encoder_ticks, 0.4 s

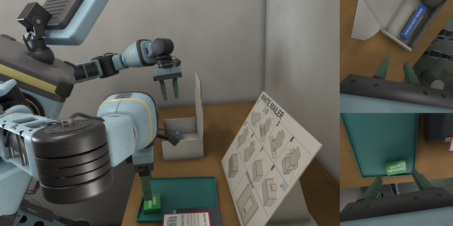R joints 139 67 -110 138 91 -83 82, 362 -274 70, 0 0 -100, -21 -98 0, 81. L joints 119 41 -71 88 95 -96 -38, 576 211 153, 1 -22 -97, -100 -8 1, 40. Torso joints 321. Base. Camera 271 -930 497, 24 91 -33, 96 -28 -9
3635,2814,801,3621,3085,1106,2978,81,3399,2518,1237,3052,3129,954,1617,40,321,0,0,2048

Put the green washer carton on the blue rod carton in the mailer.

3644,2818,792,3625,3083,1106,2997,81,3403,2517,1238,3052,3131,950,1618,39,317,0,0,2048
